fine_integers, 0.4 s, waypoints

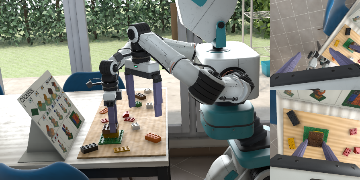R 513 -8 61, 0 0 -100, -7 -100 0, 63. L 379 295 247, 0 0 -100, 62 -78 -1, 128. Base. Camera 387 1606 733, 1 -95 -30, -100 1 -7
51328,-789,6137,-31385,1163,-30,6255,37908,29490,24675,-29624,-10290,46,12800,0,0,0

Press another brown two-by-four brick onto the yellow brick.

51236,-827,5156,-31410,1159,34,5265,37946,29496,24646,-29623,-10289,54,12800,1,4,4
